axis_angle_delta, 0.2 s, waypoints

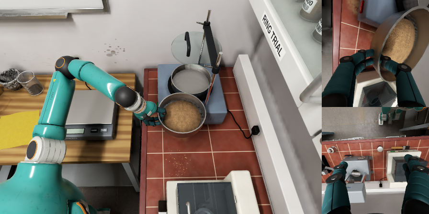R 363 -242 470, 0 0 -100, 0 100 0, 126, tips 0 -75 146, 12 74 147, -12 74 147. L 437 392 228, 48 12 -87, 84 21 49, 2, tips 0 9 144, 12 -9 145, -12 -9 145. Camera 441 -52 998, 0 55 -84, 100 -2 -1

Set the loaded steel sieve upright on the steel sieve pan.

right position: 0.0 0.0 0.0
left position: -0.6 4.3 1.8; rotation: 0.02 -0.11 0.99 5.6; gripper: 0.0; thumb: 0.0 -1.8 -1.0; index: 0.0 1.7 -0.8; middle: 0.0 1.4 -0.6
